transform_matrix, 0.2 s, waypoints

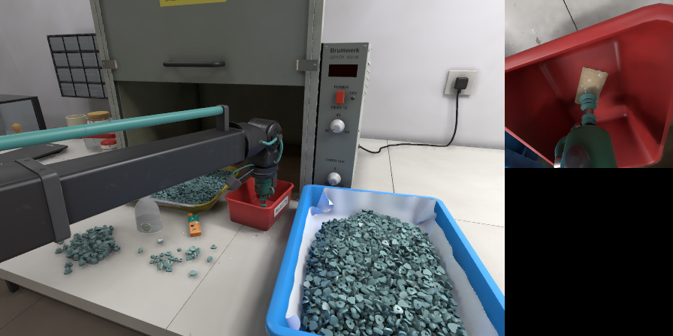R 1099 -84 6, 0 0 -100, 0 100 0, 40. Camera 558 -407 373, 78 51 -37, 54 -84 -1
matrix: -1.000 0.003 -0.001 1.099 0.003 1.000 0.000 -0.084 0.001 0.000 -1.000 0.006; gripper: 0.040

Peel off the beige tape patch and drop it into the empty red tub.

matrix: -1.000 0.003 0.001 1.103 0.003 1.000 0.000 -0.087 -0.001 0.000 -1.000 0.005
